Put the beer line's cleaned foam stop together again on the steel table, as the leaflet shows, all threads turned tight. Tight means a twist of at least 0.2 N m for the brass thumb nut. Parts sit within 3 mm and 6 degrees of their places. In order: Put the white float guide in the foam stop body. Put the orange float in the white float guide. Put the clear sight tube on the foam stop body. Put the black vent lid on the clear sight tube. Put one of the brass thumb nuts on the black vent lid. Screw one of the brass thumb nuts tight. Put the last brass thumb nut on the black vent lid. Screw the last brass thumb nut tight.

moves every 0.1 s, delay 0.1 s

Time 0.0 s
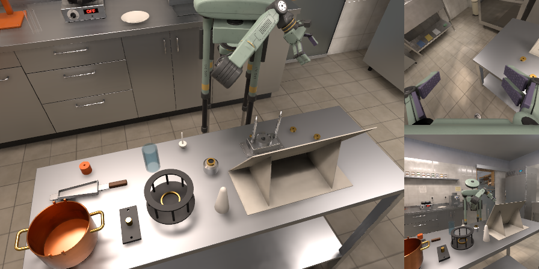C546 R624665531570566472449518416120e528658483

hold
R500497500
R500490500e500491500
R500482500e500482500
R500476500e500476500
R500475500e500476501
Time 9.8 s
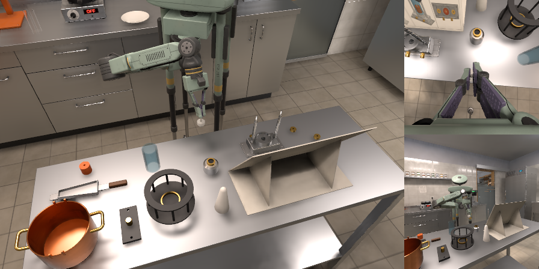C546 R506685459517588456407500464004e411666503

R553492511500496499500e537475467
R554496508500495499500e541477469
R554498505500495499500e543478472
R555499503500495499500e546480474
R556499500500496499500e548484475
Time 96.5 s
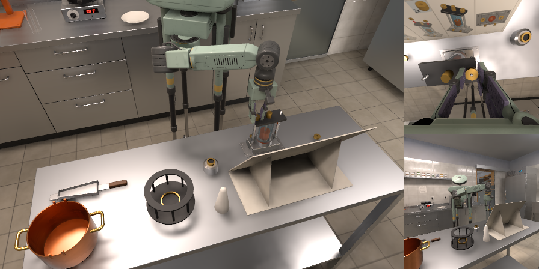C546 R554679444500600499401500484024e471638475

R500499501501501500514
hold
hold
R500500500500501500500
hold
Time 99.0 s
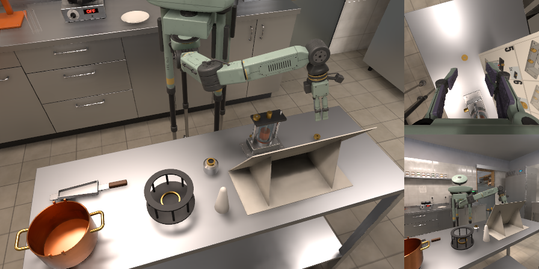C546 R618688457522597492505491401060e522656474

R518537505503481517500
R514530504502488512500
R511524503502494507500
R505516501
R502511500
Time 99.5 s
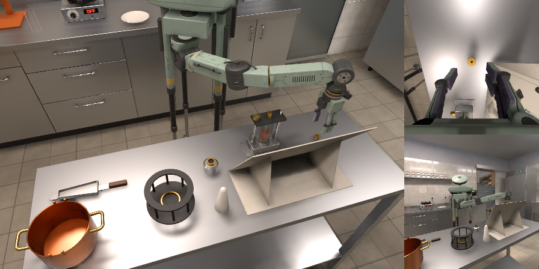C546 R626705459500600501531501405060e541662484

R500506499
R500504500
hold
hold
hold
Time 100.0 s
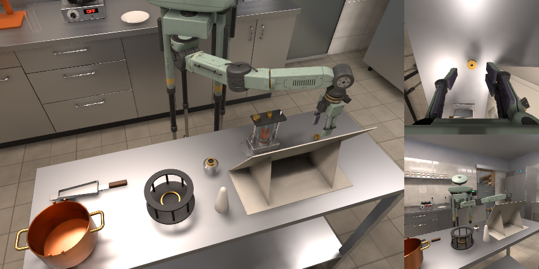C546 R626708459500600500531500405060e540663483

R501507500
R502515500500500500488
R501522500
R501523501500501500482
R500519501
R500514500
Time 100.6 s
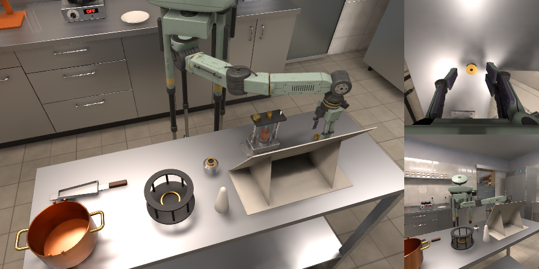C546 R626717459500600500530500405060e540668482

R500508499
R500504499
hold
R500500500500500500474
R500500500
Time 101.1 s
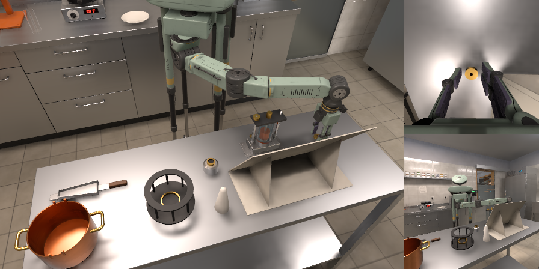C546 R626720459500600500530500405041e539669481

hold
hold
hold
hold
hold
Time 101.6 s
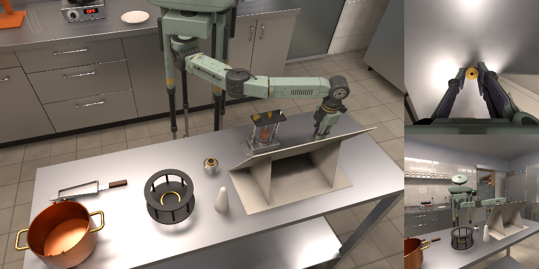C546 R626720459500600500530500405024e539669481

hold
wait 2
R500487500
R499473500500497500500
R494462499500487500500
R488462498500475500500
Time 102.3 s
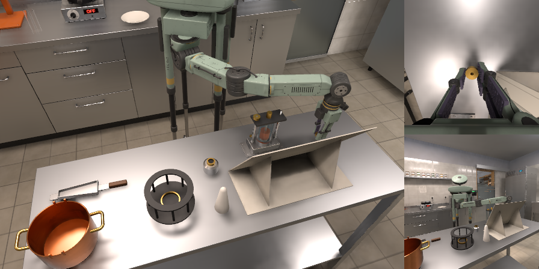C546 R626714459500600500531500405024e540666482

R485463496500468500500
R484468496500466500500
R483470496500465500500
R481472496500466501500
R480473496500465501500
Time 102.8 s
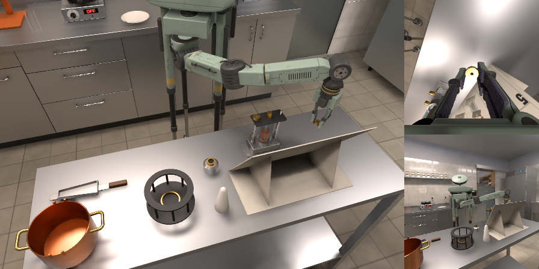C546 R618694457501600500581499441024e532656480

R478474495500465501500
R476476494500465500500
R474478494500465500500
R473480494500465501500
R472481493500465501500
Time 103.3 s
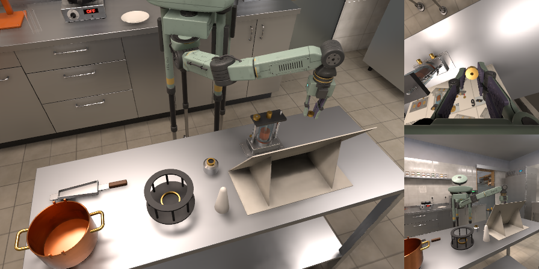C546 R606682455501600500600499495024e524651477

R471482493500466501500
R470483493500465501500
R469484493501468501500e474491495
R468484493501472501500e472488497
R470489493500482500500e474494495
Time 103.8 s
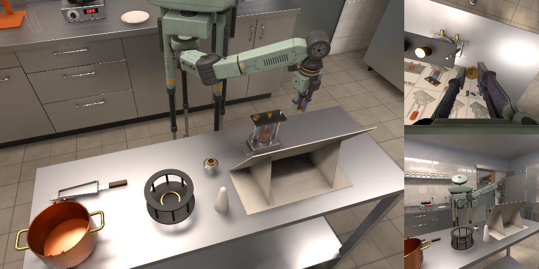C546 R589672451500600500581500559024e507646473

R477495495500493500500e480500495
R487501496e488501497
R496505499
R500506500
hold
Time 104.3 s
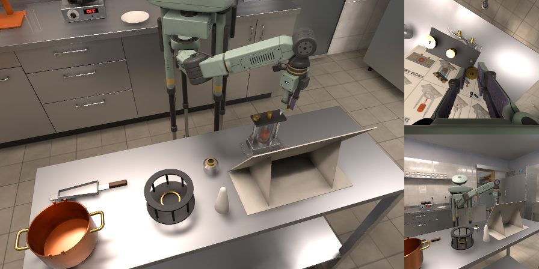C546 R581671449500600500574500568024e501647471

R500501499
R500501500
hold
hold
hold
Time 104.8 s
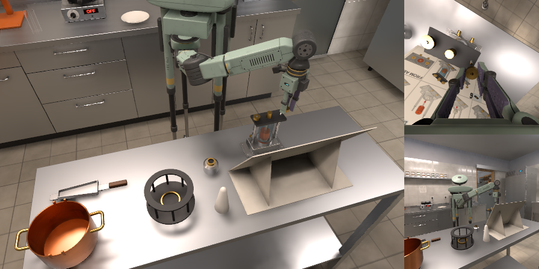C546 R581672449500600500574500568024e501647471

R499500501
R497500502
R496501503
R496501504
R496501504
R496501504
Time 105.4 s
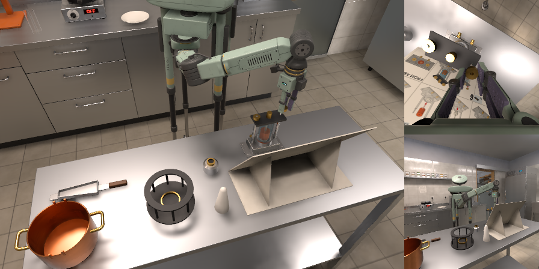C546 R579673450500600499574500568024e499647470

R497503503
R498505501
R499506500
R500506500
R500506500
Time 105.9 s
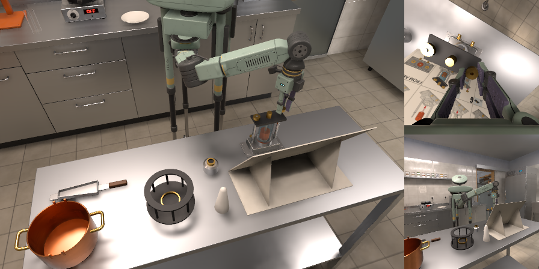C546 R578675451500600500574500568024e497648470

R500506500
R500505500
R500505500
hold
R500500500
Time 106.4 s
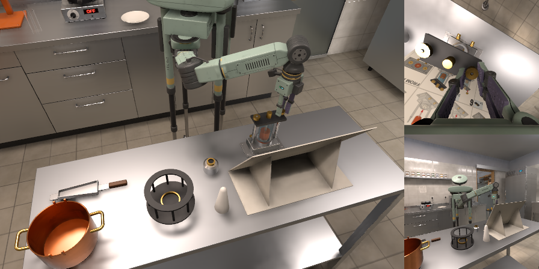C546 R578677451500600500574500568024e496650469

hold
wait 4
R499500500500524500504
R500500500500549500500
R500500500500561500500
R500500500500561500500
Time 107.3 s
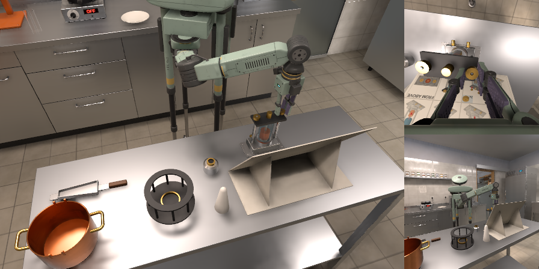C546 R578677451500600500596500528024e496648470

R500500500500561500500
R500500500500560500500
R500500500500560500500
R500500500499561500500
R500500499499561500500
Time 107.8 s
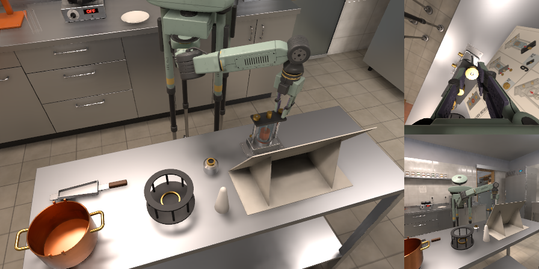C546 R578677452500600500567500426024e494642472

R500500499500562500500
R500500499499562500500e499497502
R500500499499560500500e500501499
R500500499500561500500e500503498
R499500499499561500500
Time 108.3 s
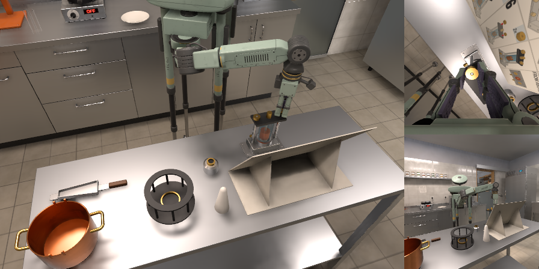C546 R578677452500600500461500408024e494639474

R499500499499560500500e500501500
R499500499500560500500
R499500499500561500500e500502499
R499500499499561500500e500501499
R499500499500562500500e500501499
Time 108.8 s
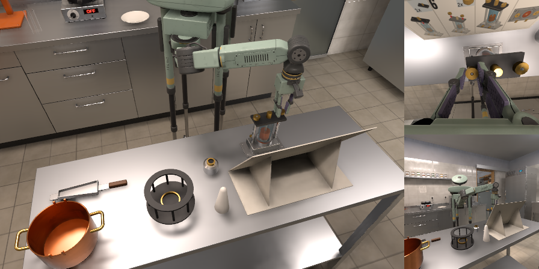C546 R578678452500600500400500506024e494639473

R499500499500561500500e500500500
R498500499500561500500e499498501
R498500500500556500510e500502499
R498500500500536501509
R499500500500514501500
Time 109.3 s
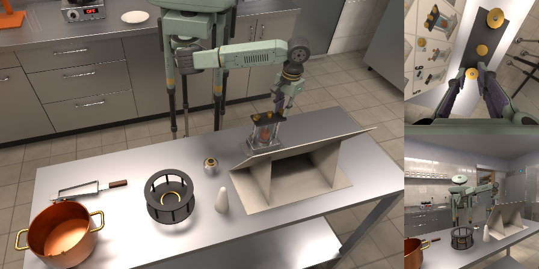C546 R578678451500600500446500584026e493639473

hold
R500500500500496500500
R500500500500475500500
R500499500500453500500
R501499500500443500500
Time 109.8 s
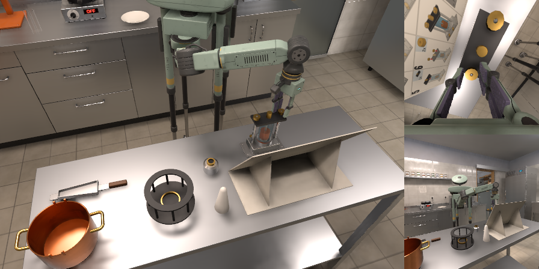C546 R578677451500600500424500565033e494641473

R500500500500440500500e503514493
R500500500500440500500
R500500500500440500500
R500500501500441500500
R500500500500440500500
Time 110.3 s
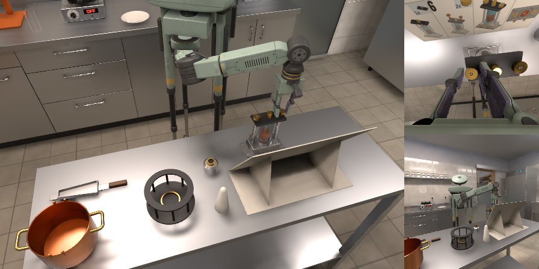C546 R578677451500600500404500473033e495646470

R500500500500440500500
R500500500500441501500e501498501
R500501500500442501500
R500500500500441500500
R500500500500440500500e499497501
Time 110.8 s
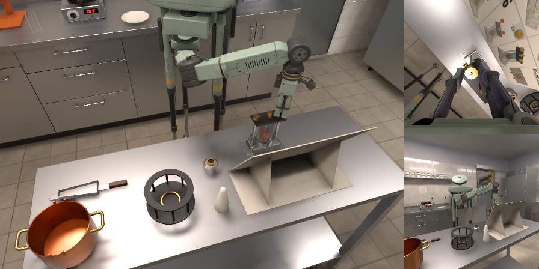C546 R578677451500600500491500400033e496649469

R500500500500441500500
R499499500500441500500
R500500500500442500500e500499500
R500501500500440501500
R500500500500440501500
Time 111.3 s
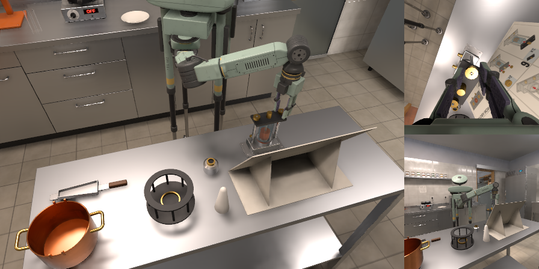C546 R578677451500600499584500446033e496648469

R500500500501442500500e499497501
R500500500501440500500
R500499500500441500500
R500500500500441500500e501502499
R500500500500441500500e498495502
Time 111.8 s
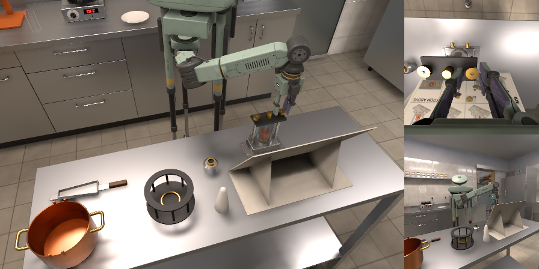C546 R578677451500600500586500550033e496649469

R500500500500446500500
R500500500500464500500
hold
hold
hold
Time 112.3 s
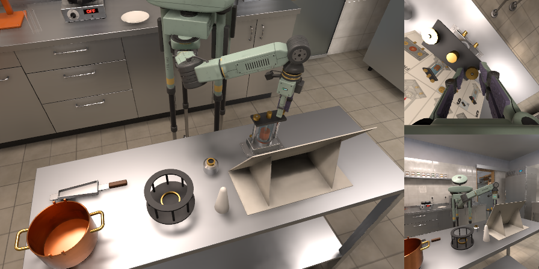C546 R578677451500600500550500587033e496649469

R500500500500500500487
hold
hold
hold
R500500500500500500492
hold
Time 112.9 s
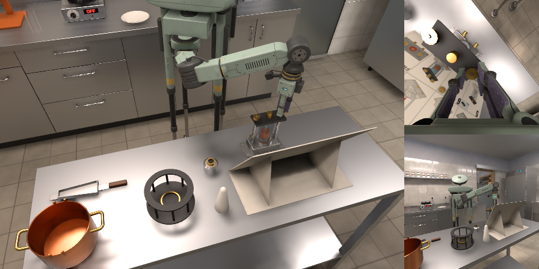C546 R578677451500600500550500587024e496649469

R500500500500514500500
R500500500500538500504
R500500500500555500500
R500500500499559500500
R500500499499560500500
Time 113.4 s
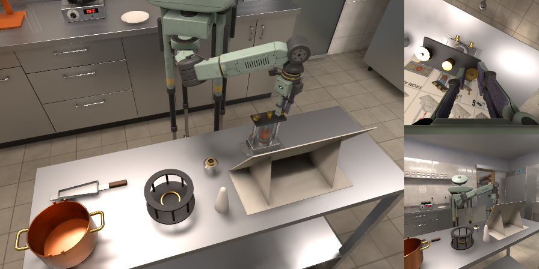C546 R578677452500600500584500554024e495647470

R500500499500562500500
R500500499500561500500
R500500499500561500500e497484507
R500500499499561500500
R499500499499560500500e499495502
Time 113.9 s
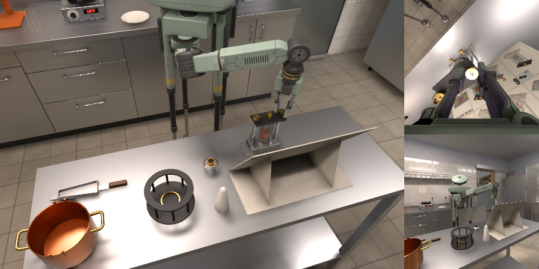C546 R578677452500600500579500439024e494639473

R499500499500561500500
R499500499500562500500e500501500
R499500499499561501500e500501500
R499500499500561501500e501500500
R499500499500560500500e500500500
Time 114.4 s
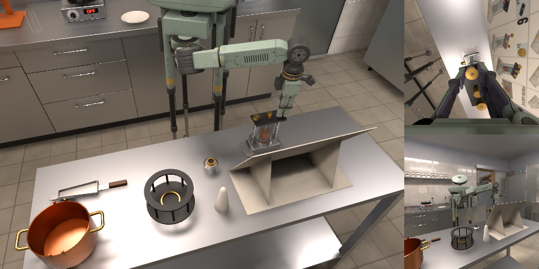C546 R578677452500600500490500400024e494639474

R498500499499562500500
R498500499500561500500e500501499
R498500500500562501500
R498500500500561501500e501503498
R499500500500561500500
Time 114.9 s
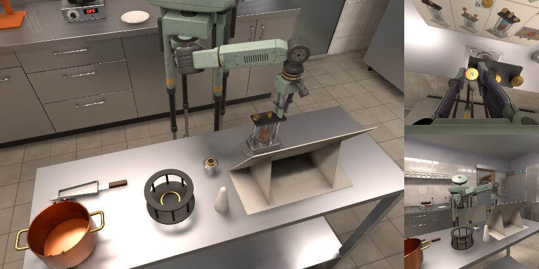C546 R578677451500600500406500465024e493638474

R499500500500562500500e500501499
R499500500500562500500e501502499
R499500500500547500510
R499500500500522500509
R499500500500506500500
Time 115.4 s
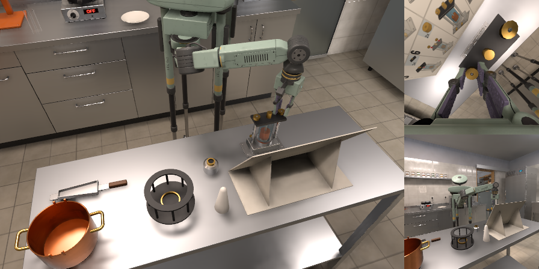C546 R578677451500600500423500564024e493638474

hold
R500500500500500500500
hold
R500500500500487500500
R500500500500463500500
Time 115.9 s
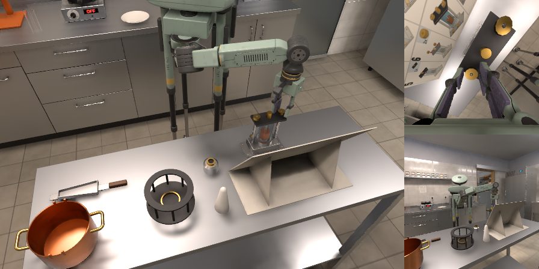C546 R578677451500600500426500567033e493638474

R500500500500446501500
R500500501500440501500
R501500500500439500500
R501501500501439500500
R500501500500439500500
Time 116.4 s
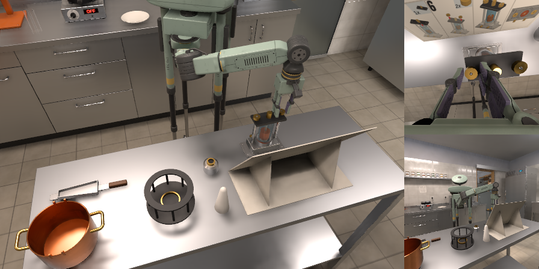C546 R578677451500600500407500462033e495644471

R500500500500440500500
R500499500500439500500
R500500500500439501500
R500500500500439501500e501502500
R500501500500441500500
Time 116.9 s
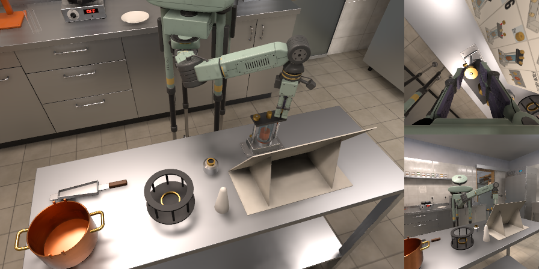C546 R578677451500600500482500402033e496648469

R500500500500439500500
R500500500500438500500e498497501
R500500500500439500500
R499499501500439500500
R500501500500440501500e500498501
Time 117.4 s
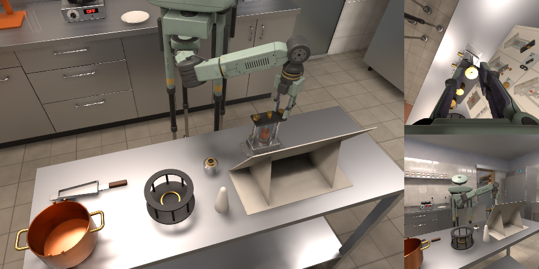C546 R578677451500600500581500441033e495648469

R500501499500439501500
R500499500500439500500
R500500500501438500500e500500500
R500500500500440500500e499494502
R500499500500439500500
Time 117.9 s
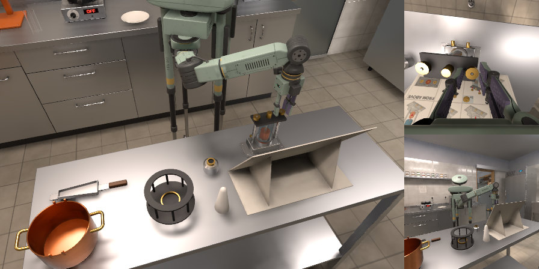C546 R578678451500600500588500547033e496649469

R500500500500453500500
R500501500500475500500
hold
hold
hold
